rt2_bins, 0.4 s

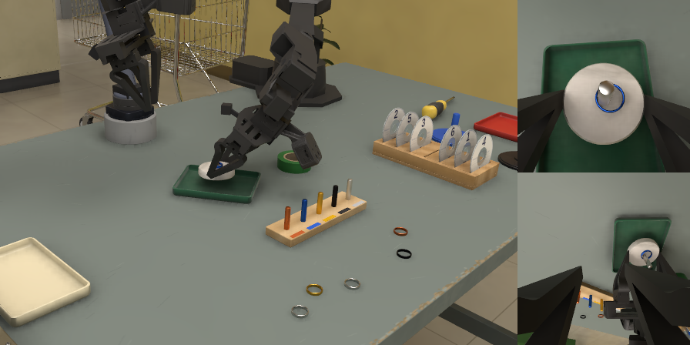R 241 -156 166, 29 19 -94, -55 84 0, 33. L 280 -43 35, -49 -27 -83, -41 91 -6, 59. Camera 912 -735 454, -57 71 -41, 77 64 5

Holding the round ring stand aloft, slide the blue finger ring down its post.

0 128 128 128 128 128 128 128 131 129 115 127 130 132 66
